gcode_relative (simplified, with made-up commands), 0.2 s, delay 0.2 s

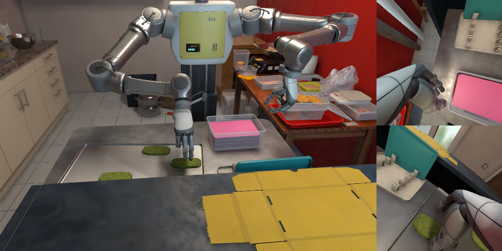R 619 -97 70, 2 0 -100, 100 -2 2, 77, tips 11 4 134, 26 97 135, 7 97 135, -11 43 71. L 462 245 163, -47 -54 -69, -39 -58 72, 16, tips 16 -35 135, 26 -67 135, 7 -67 136, -11 -44 71. Base. Camera 1420 -132 614, -87 4 -48, 5 100 -1

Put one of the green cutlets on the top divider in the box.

T1 G91 G1 X-0.2 Y-0.2 Z-1.3 A-0.1 B-0.1 C-0.2 S76.7
T2 G91 G1 X0.0 Y0.0 Z0.0 A0.0 B0.0 C0.0 S16.2
